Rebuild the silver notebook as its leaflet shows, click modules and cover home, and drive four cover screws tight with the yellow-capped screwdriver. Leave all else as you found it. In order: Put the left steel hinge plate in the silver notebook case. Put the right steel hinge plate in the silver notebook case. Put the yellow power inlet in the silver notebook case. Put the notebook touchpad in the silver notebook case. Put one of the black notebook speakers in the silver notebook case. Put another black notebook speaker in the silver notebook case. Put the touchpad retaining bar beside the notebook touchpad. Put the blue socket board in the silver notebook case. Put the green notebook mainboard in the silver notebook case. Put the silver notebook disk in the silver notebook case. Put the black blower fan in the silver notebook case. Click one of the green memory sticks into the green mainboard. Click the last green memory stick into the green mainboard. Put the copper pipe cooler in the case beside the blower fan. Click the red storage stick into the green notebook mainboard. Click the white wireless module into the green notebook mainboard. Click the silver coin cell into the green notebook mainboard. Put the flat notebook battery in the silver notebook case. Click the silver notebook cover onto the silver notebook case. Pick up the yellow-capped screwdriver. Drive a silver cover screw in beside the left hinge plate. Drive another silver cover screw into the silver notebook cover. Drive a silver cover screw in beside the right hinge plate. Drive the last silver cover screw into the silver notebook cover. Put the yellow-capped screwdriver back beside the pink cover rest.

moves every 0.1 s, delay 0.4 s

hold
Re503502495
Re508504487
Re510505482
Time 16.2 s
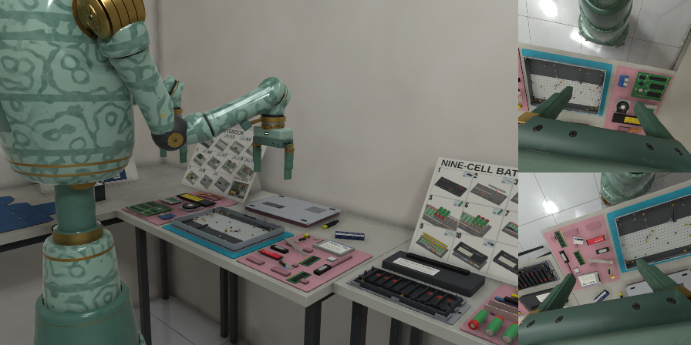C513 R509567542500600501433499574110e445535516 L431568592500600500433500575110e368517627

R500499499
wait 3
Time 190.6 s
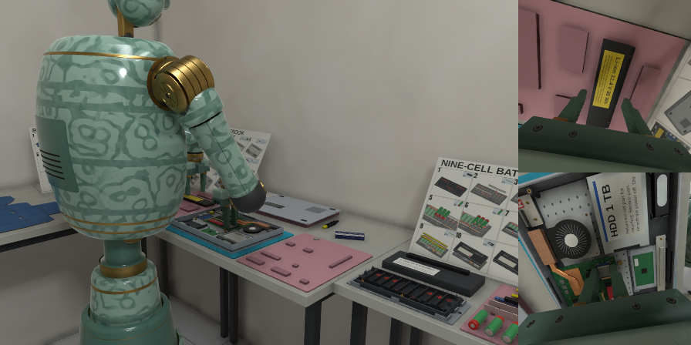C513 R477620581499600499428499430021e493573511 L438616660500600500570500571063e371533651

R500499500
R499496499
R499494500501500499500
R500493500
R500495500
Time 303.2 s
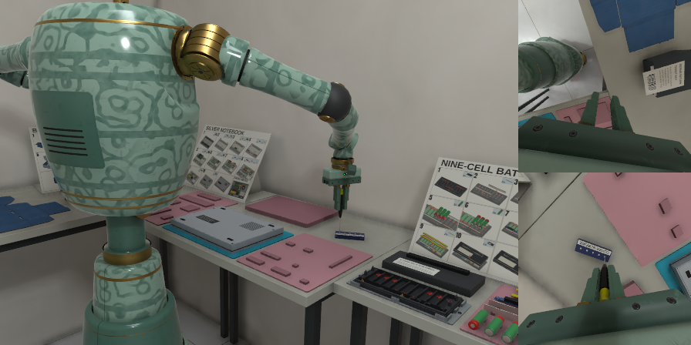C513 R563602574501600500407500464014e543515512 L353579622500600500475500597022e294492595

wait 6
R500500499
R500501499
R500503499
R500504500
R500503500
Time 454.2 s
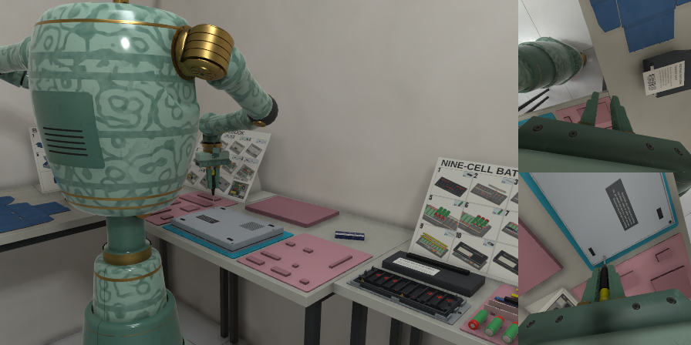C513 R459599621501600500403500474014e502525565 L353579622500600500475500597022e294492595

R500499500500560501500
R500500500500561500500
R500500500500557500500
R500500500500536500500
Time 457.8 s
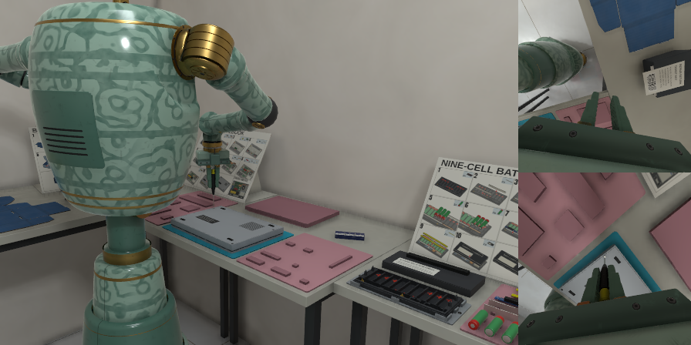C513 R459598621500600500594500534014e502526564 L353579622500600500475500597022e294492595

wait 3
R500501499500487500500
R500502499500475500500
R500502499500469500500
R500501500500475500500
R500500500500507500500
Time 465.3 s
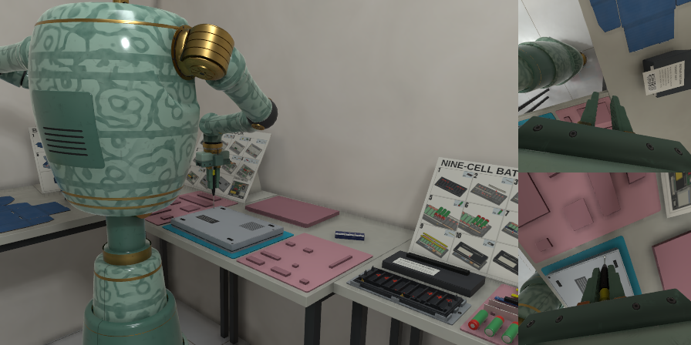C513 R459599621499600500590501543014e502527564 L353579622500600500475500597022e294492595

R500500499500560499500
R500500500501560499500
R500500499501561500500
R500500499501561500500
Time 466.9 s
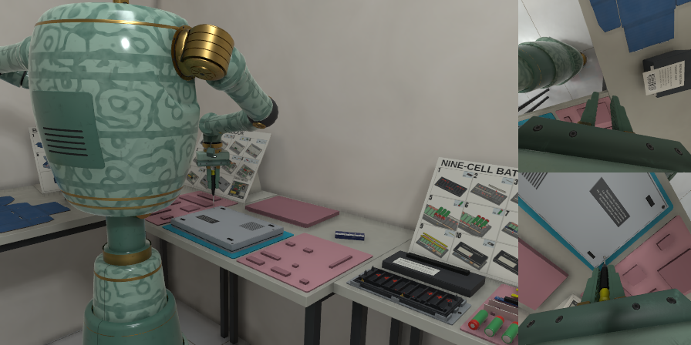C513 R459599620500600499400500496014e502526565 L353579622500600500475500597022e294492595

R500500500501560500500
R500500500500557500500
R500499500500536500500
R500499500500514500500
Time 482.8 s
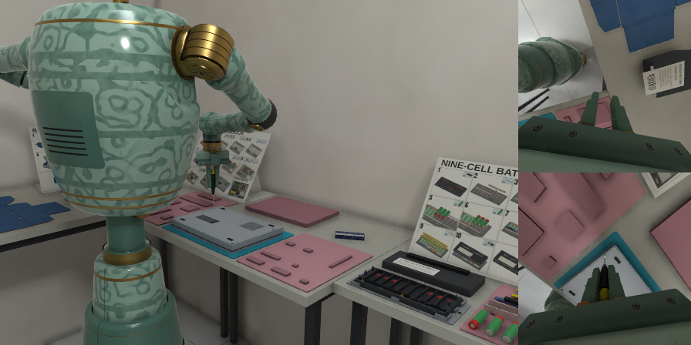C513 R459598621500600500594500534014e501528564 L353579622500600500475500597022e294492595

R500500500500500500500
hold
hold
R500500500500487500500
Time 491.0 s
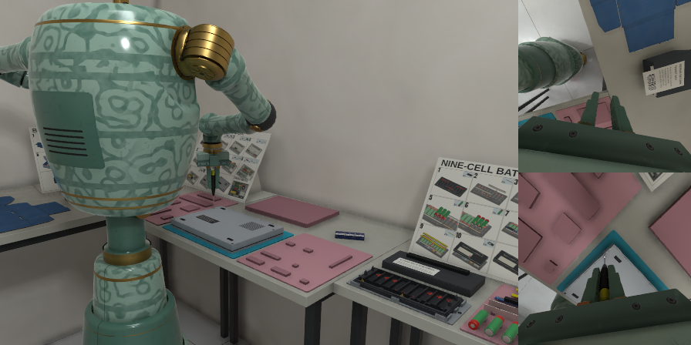C513 R459599621500600499600500501014e501529564 L353579622500600500475500597022e294492595

R500500499500561500500
R500500499501561500500
R500500499501561500500e501498500
R500500499501561501500
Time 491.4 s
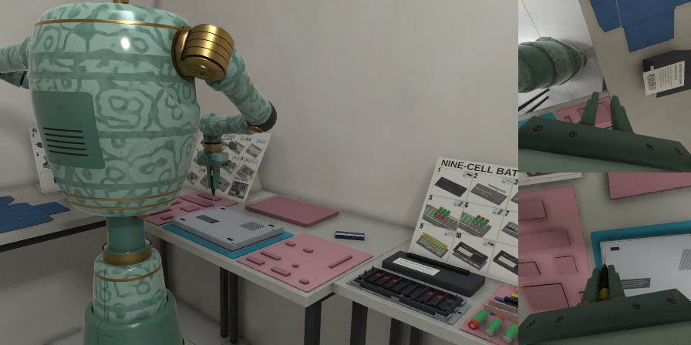C513 R459599621500600500564500423014e501529563 L353579622500600500475500597022e294492595

R500500499500561501500
R500500499500561501500
R499500499500561501500
R499500499500561501500
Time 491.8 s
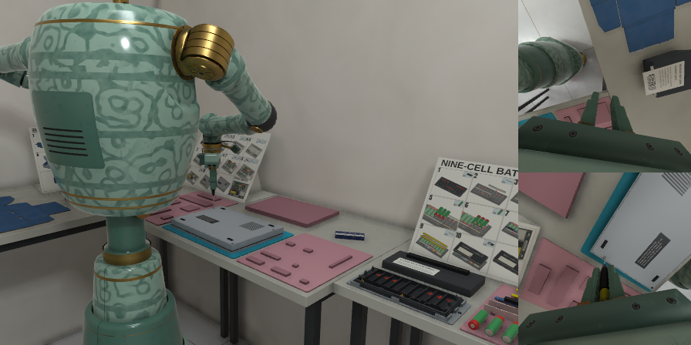C513 R459599620500600501470501405014e501529563 L353579622500600500475500597022e294492595

R499500500500562500500
R500500500500561500500
R500500500500562500500e499498502
R500500500500562500500
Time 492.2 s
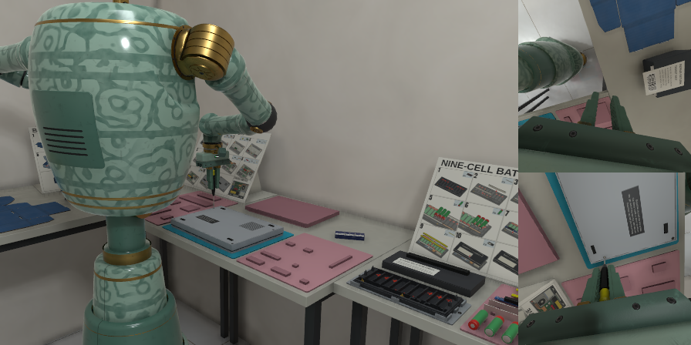C513 R459599620500600500412500453014e501530563 L353579622500600500475500597022e294492595

R499500500500561500500
R499500500501561500500
R500500500501561500500
R500500500501557500500
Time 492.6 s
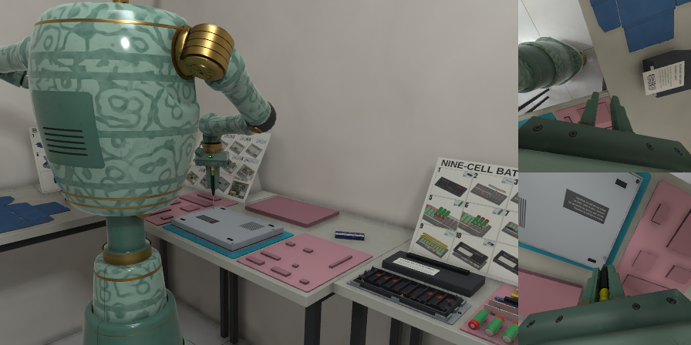C513 R459599620500600499408500540014e501529563 L353579622500600500475500597022e294492595

R500500500501537500500
hold
hold
hold
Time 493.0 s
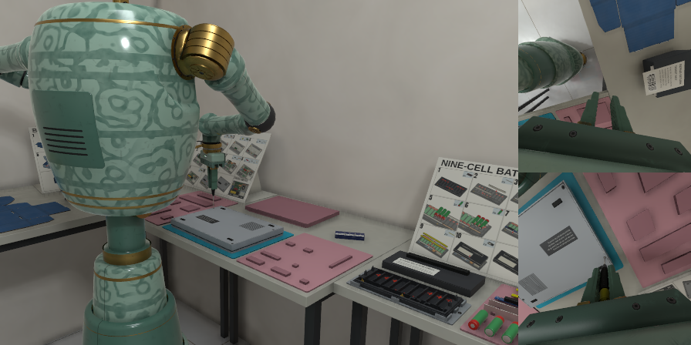C513 R459599621500600500471500596014e500530563 L353579622500600500475500597022e294492595

hold
hold
R501499500500476500500
R501497499500451500500
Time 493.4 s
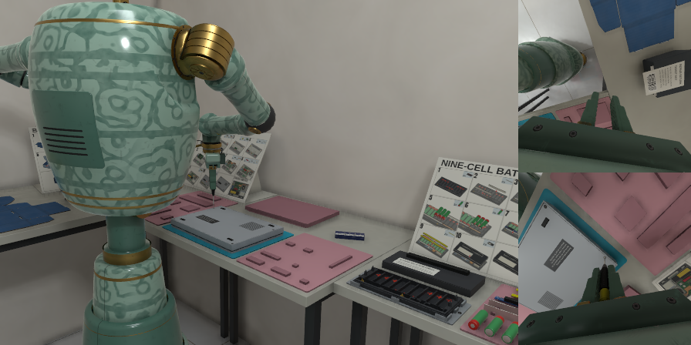C513 R459599621500600500483500599014e500530563 L353579622500600500475500597022e294492595

R500496499500440500500
R500496499499439500500
R500497499499439500500
R500497499499440500500
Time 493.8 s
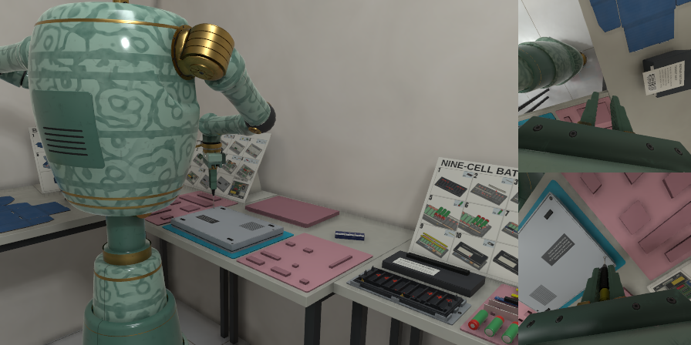C513 R459598621500600500451500587014e501530563 L353579622500600500475500597022e294492595

R501497500499440500500
R501498500500439500500
R500499500500439500500
R500499500500439499500
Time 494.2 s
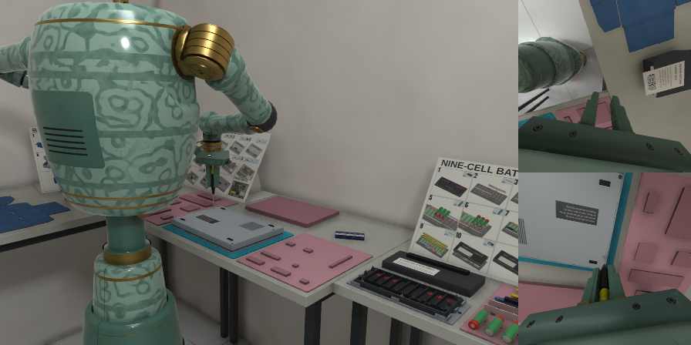C513 R459597620500600500401500517014e502529563 L353579622500600500475500597022e294492595

R500499500500439499500
R500500500500440499500
R501500500499440499500
R500500500499439500500
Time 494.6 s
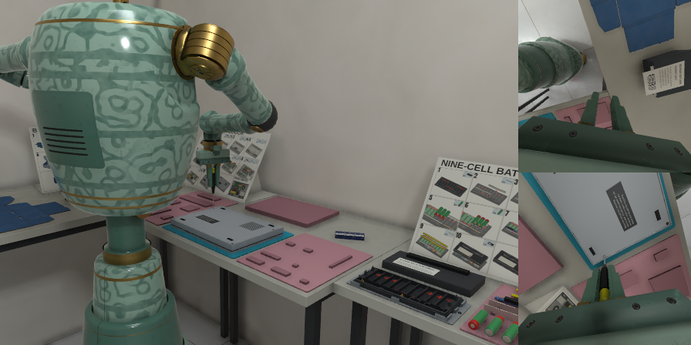C513 R459597620500600500425500434014e502529563 L353579622500600500475500597022e294492595

R500499501500439500500
R500499500500439500500
R500499500500440500500
R500500500500439500500
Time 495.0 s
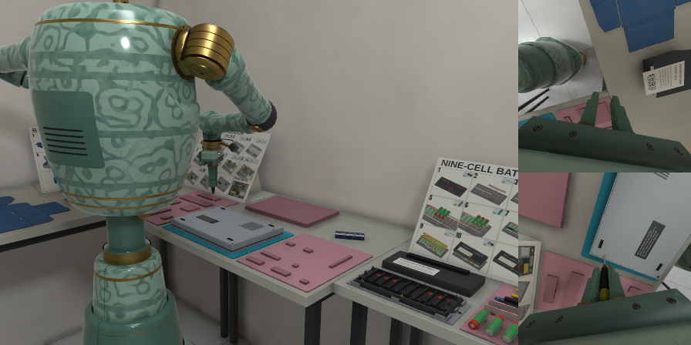C513 R459597621500600499515499401014e501529563 L353579622500600500475500597022e294492595

R500500500500440500500
R500500500500440500500
R500499500500439500500
R500499500500443500500
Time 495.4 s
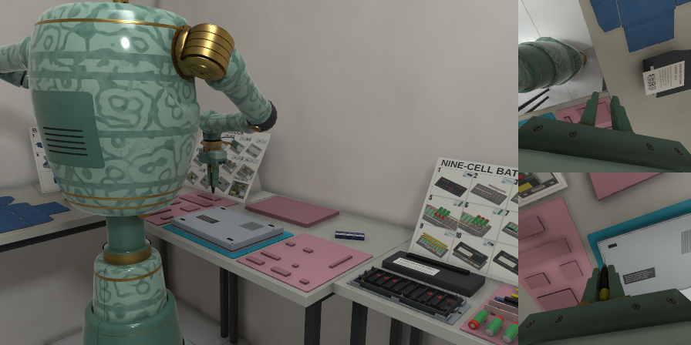C513 R459597621500600500580500440014e501529563 L353579622500600500475500597022e294492595

R500499500500464500500
R500500500500487500500
hold
R499500499500499500500
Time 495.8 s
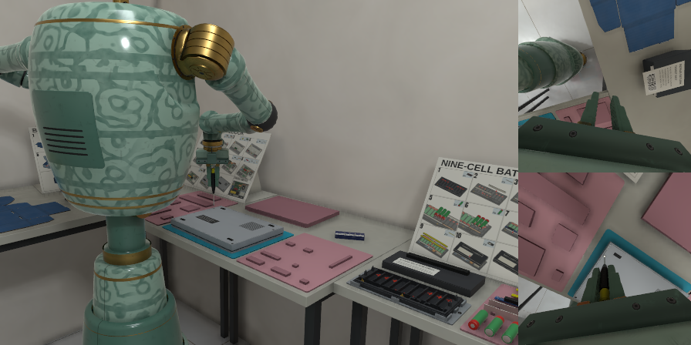C513 R459597621500600501596500529014e502529563 L353579622500600500475500597022e294492595

hold
hold
hold
hold
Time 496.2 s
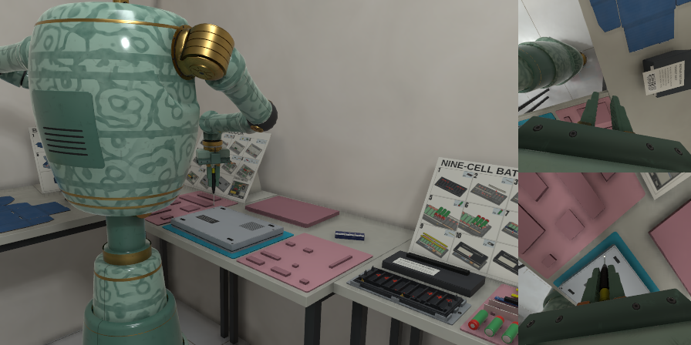C513 R459597621500600501594500534014e502529563 L353579622500600500475500597022e294492595

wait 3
R500501500
R500503500499498500500
R500504500499488500500
R500503500500476500500
R500503499500470500500
R500502499500475500500
R500501500500507500500
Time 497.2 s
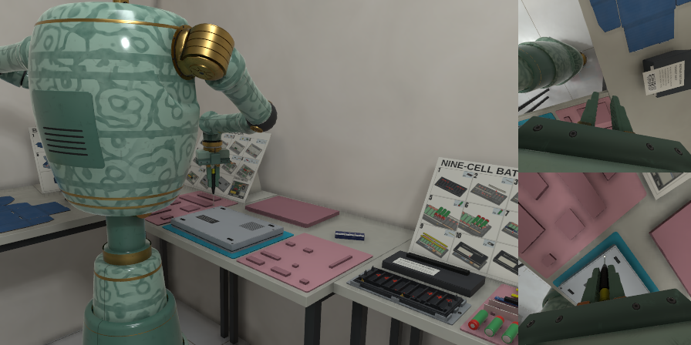C513 R459598621500600500593500537014e501529563 L353579622500600500475500597022e294492595

R500500500501540500500
R501500499501557500500
R501500499501561500500
R501500499500562500500e501498501
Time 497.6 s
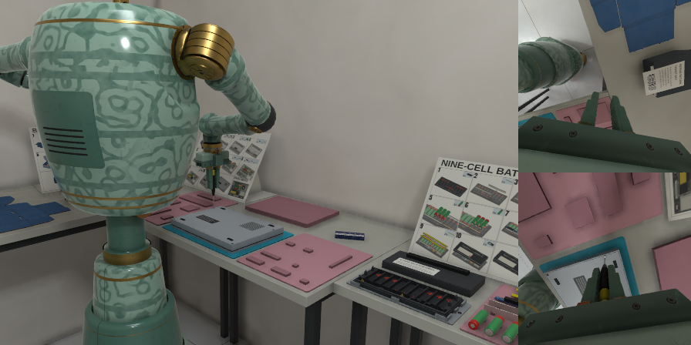C513 R459599621500600500576500565014e500529563 L353579622500600500475500597022e294492595

R500500499500561500500
R501500500500562501500
R501500499500561501500
R501500499500561500500
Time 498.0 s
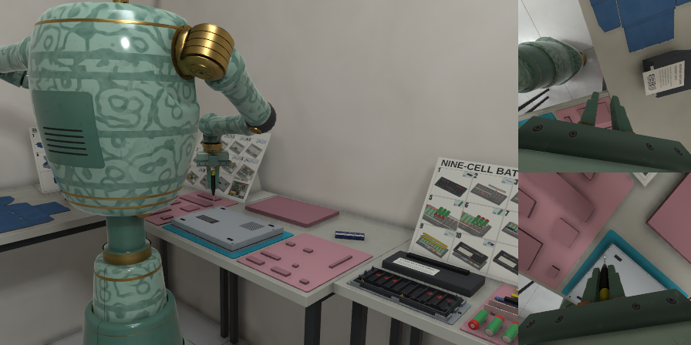C513 R459599621500600501598500479014e501530563 L353579622500600500475500597022e294492595

R500500499500561500500
R499500500500562500500
R500500500500561500500
R500500499500561500500
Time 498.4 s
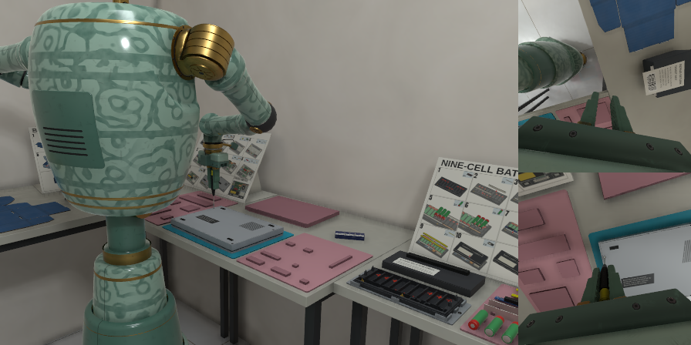C513 R459599621500600500555500417014e501530563 L353579622500600500475500597022e294492595

R500500499500561500500
R499500499500561500500
R499500500501561500500
R500500500501561500500e501499501
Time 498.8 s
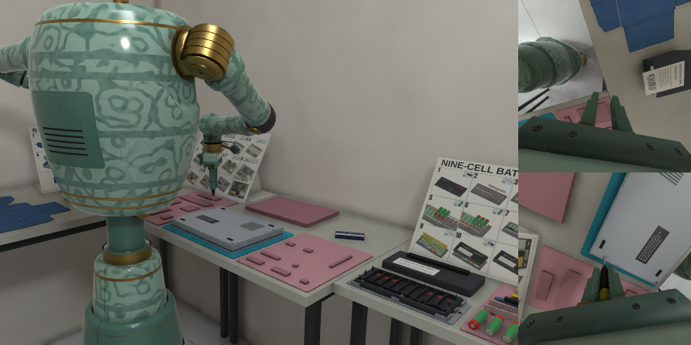C513 R459599621500600500470500405014e501530562 L353579622500600500475500597022e294492595

R500500499501562500500
R500500499501562500500
R500500500501561501500
R500500500501561501500
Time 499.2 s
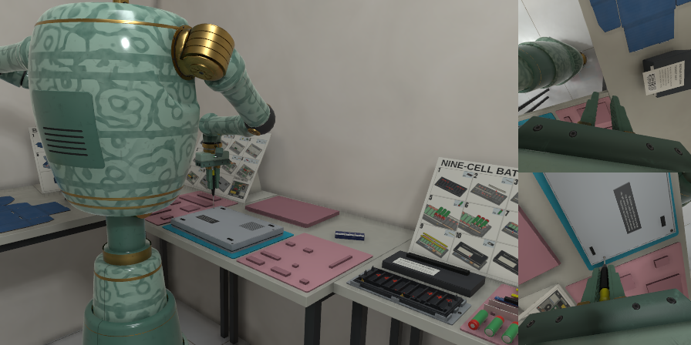C513 R459599620500600500403500474014e500531562 L353579622500600500475500597022e294492595

R500500500500562501500
R499500500500561501500
R499500500500557501500
R500500500500536500500
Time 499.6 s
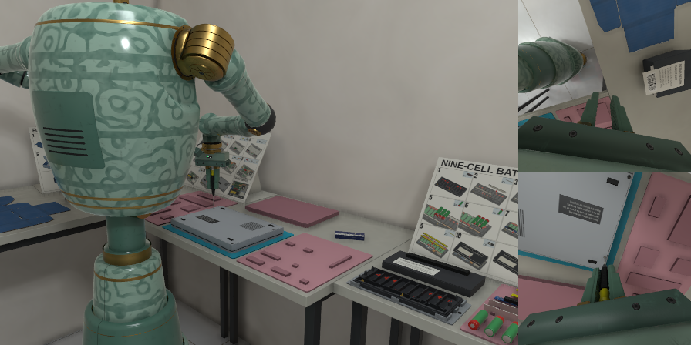C513 R459599620500600500413500550014e500531562 L353579622500600500475500597022e294492595

R500500500500514500500
hold
hold
hold
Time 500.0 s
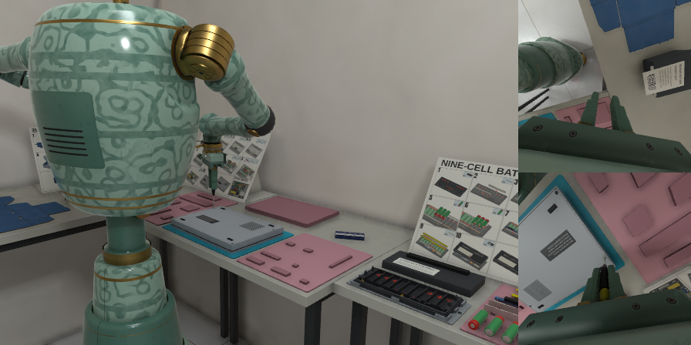C513 R459599621499600500478500598014e500532562 L353579622500600500475500597022e294492595

hold
R500499500500476500500
R501497500500451500500
R500496499500440500500
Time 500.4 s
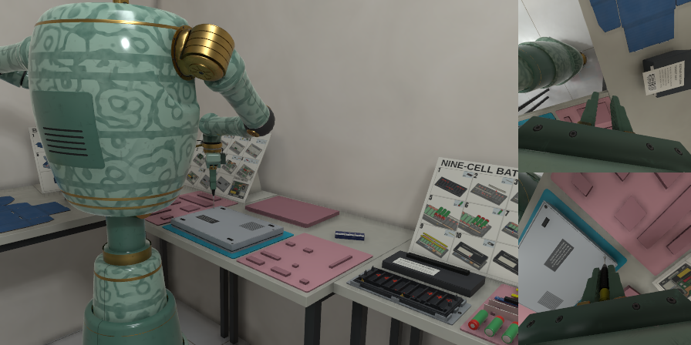C513 R459599621499600500483500599014e500532562 L353579622500600500475500597022e294492595

R500497499499439500500
R500497499499439499500
R500497500499439499500
R500497500500440500500
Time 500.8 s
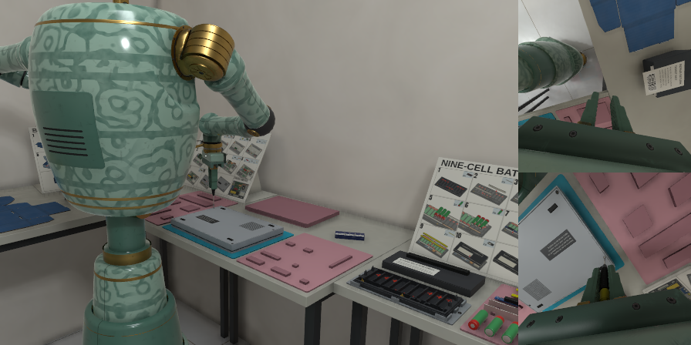C513 R459598621499600500442500581014e500531562 L353579622500600500475500597022e294492595

R501498499500439500500
R501498499500440500500
R501499500500439499500
R500500500500439499500
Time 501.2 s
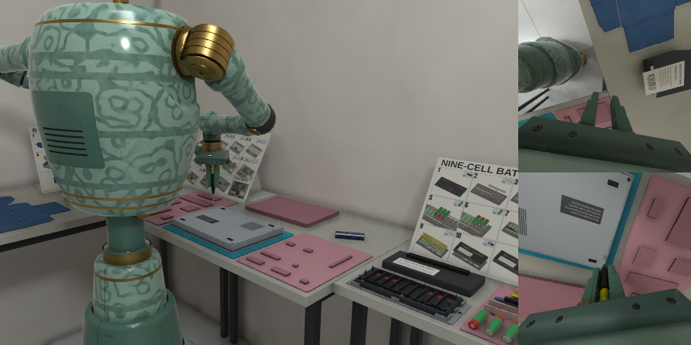C513 R459597621500600499400500495014e500531562 L353579622500600500475500597022e294492595

R500500500500439500500
R500499500499440500500
R501499500500439500500
R500500500500439500500
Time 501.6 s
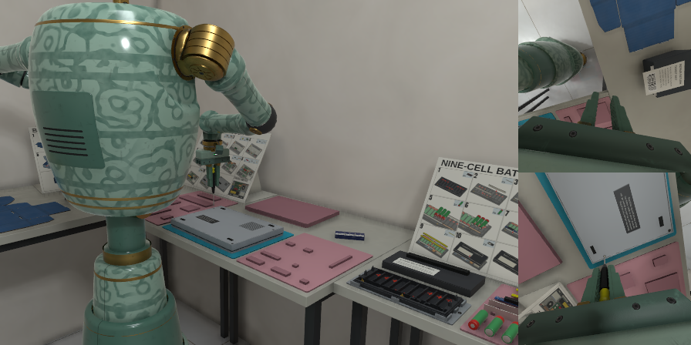C513 R459597620501600500441500419014e501530562 L353579622500600500475500597022e294492595

R500500500500439500500
R500499501499440500500
R500499501499440500500
R499500500500439500500
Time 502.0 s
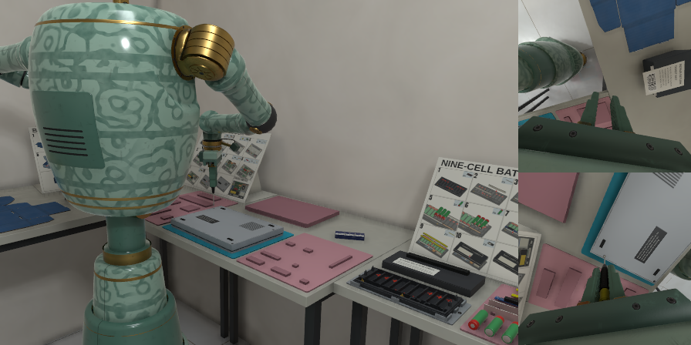C513 R459597621500600500526500403014e502530562 L353579622500600500475500597022e294492595

R499500500500439500500
R500500499500440499500
R499499500500443499500
R500499500500464500500
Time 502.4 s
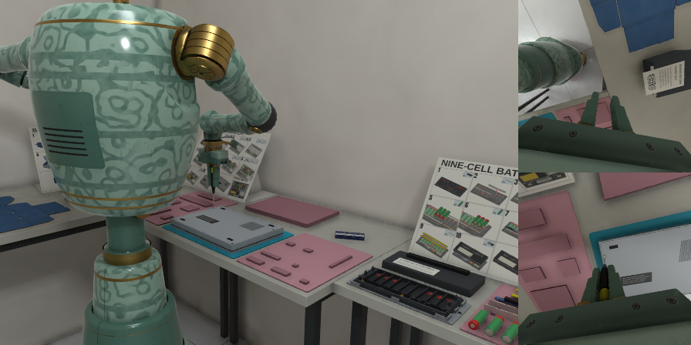C513 R459597621500600499586500449014e501530563 L353579622500600500475500597022e294492595

hold
R500500499500498500500
hold
hold
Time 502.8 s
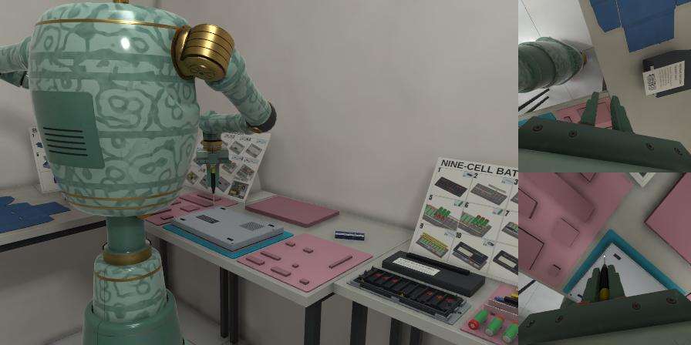C513 R459597621501600500596499529014e501529563 L353579622500600500475500597022e294492595

hold
hold
hold
hold
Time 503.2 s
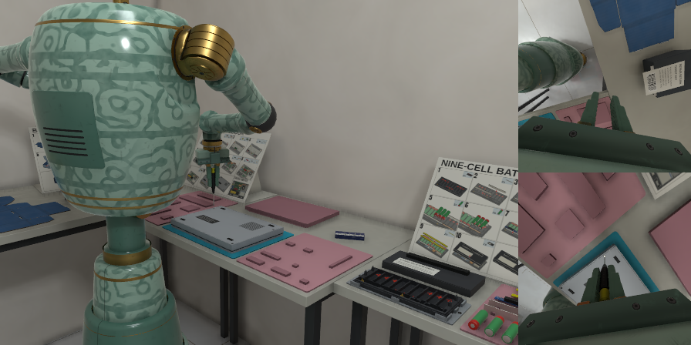C513 R459597621500600500594500533014e501529563 L353579622500600500475500597022e294492595

R500501500
R500503500500497500500
R500504499500487500500
R500504499500476500500
R500504499500471500500
R500503500500476500500
R501502500501506501500
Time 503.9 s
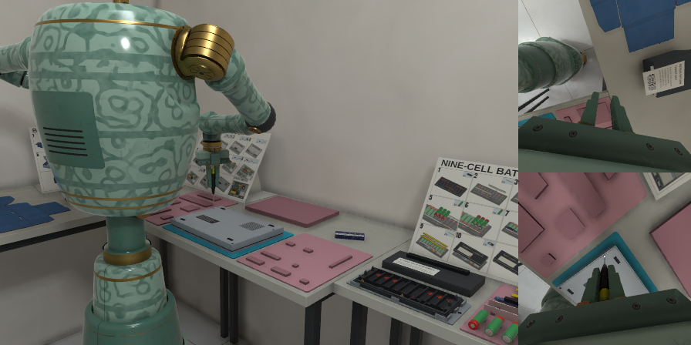C513 R459598621500600500591500541014e500530563 L353579622500600500475500597022e294492595

R501502500501540501500
R501502500500558501500
R501502500500562500500
R501502500500562500500
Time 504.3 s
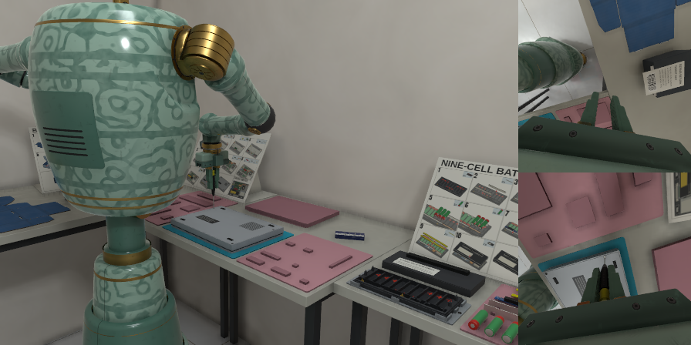C513 R459599621500600500579500561014e500530563 L353579622500600500475500597022e294492595

R501502499500563500500e500499501
R501502499500563500500
R501502499500563500500
R500502499500562500500
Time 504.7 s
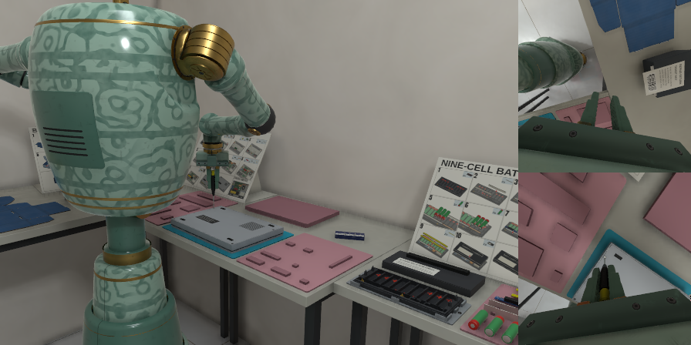C513 R459599621500600500595500470014e500531562 L353579622500600500475500597022e294492595

R500502499500562500500
R500502499500563500500
R500502499500559500500
R500502499500538500500
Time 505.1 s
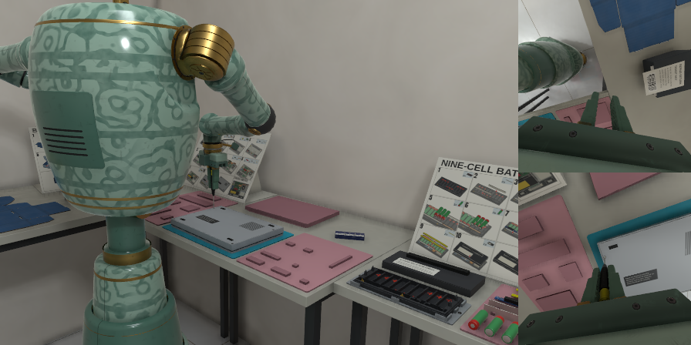C513 R459599621500600500546500411014e500531562 L353579622500600500475500597022e294492595

hold
R500502499500504500500
hold
hold
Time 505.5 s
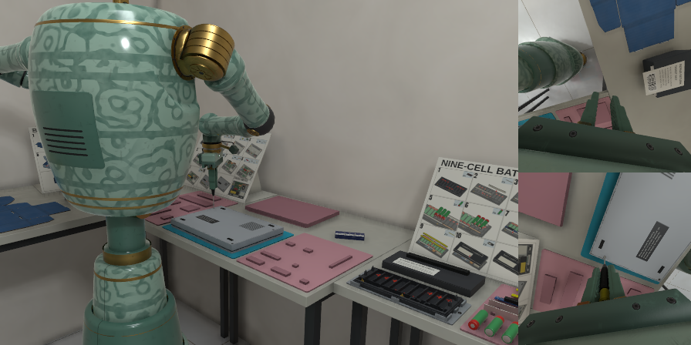C513 R459599621501600500472500404014e500531562 L353579622500600500475500597022e294492595

hold
hold
hold
R501500499500477501500
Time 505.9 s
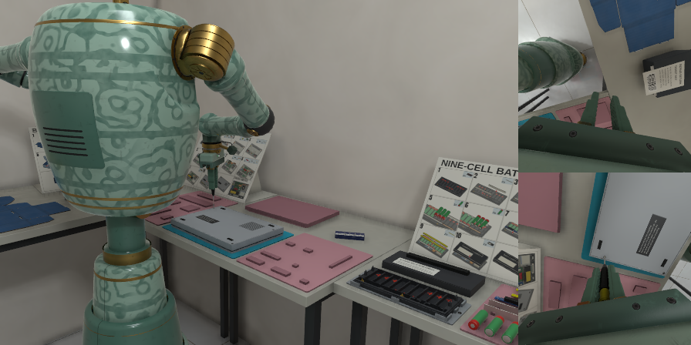C513 R459599621501600500471500404014e500531562 L353579622500600500475500597022e294492595

R501498499500452501500
R501496500500440500500
R500496500500439499500
R500496500500439500500
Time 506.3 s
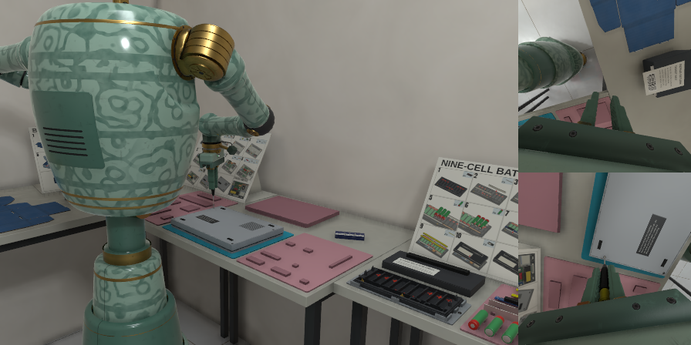C513 R459599621500600500493500400014e500532562 L353579622500600500475500597022e294492595

R500497500499440500500
R500497501499440500500
R499498501500440500500
R499498500500439500500
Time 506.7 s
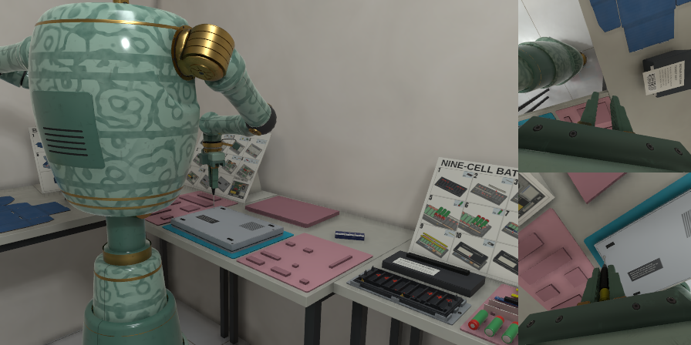C513 R459598621500600500565500424014e501531562 L353579622500600500475500597022e294492595

R499499500500443500500
R500499500500464500500
R500500500500486500500
hold
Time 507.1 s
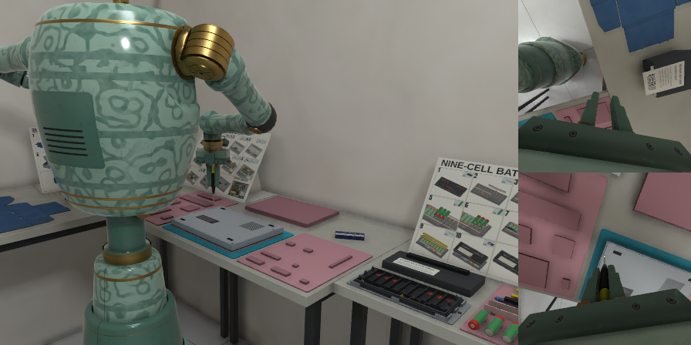C513 R459597621500600500600500502014e501530563 L353579622500600500475500597022e294492595

hold
hold
hold
hold
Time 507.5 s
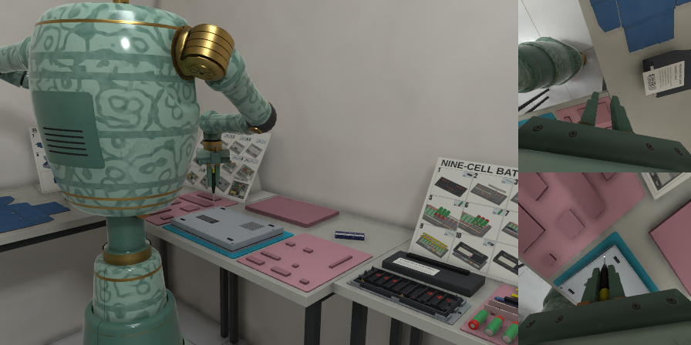C513 R459597621500600500594500534014e501530563 L353579622500600500475500597022e294492595

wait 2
R505494497500504500500
R512490494500510500500
R526492488500521500500
R539498483500532500500
R547500479500540500500
R549500478500542500500
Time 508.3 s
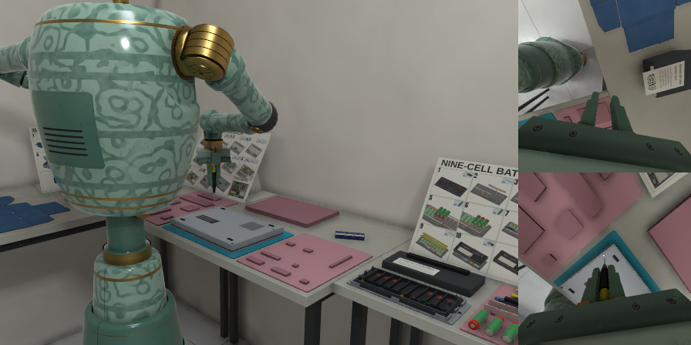C513 R461595620500600500596500527014e504529562 L353579622500600500475500597022e294492595

R550500477500543500500
R551500478500543500500
R551499478500543500500
R551500477499543500500
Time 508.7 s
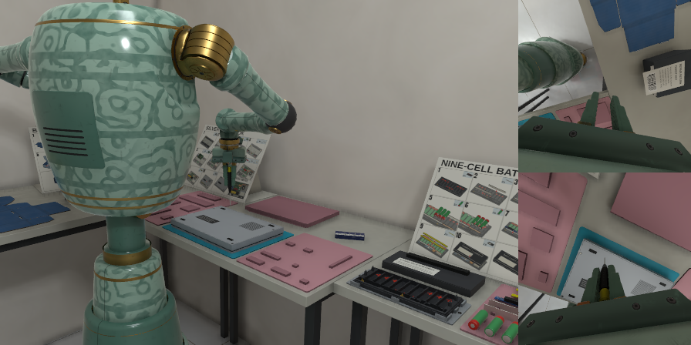C513 R482594611500600501594500467014e518528551 L354579622500600500475500597022e294492595

R551500477500543500500
R551500478500543500500
R551499478500543500500
R551499478500543500500
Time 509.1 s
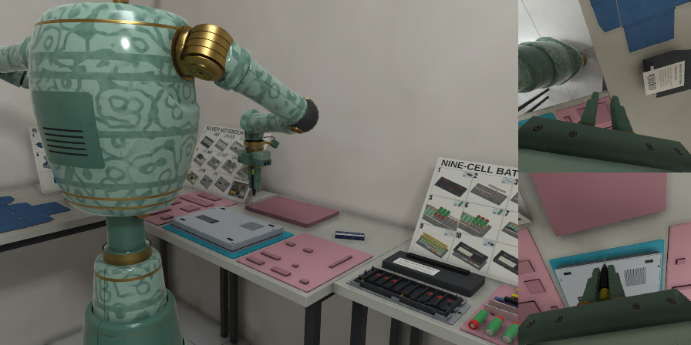C513 R503594601500600500556500417014e531525537 L353579622500600500475500597022e294492595

R550500477500542500500
R550500478500542500500
R551499478500542500500
R551499478500543500500
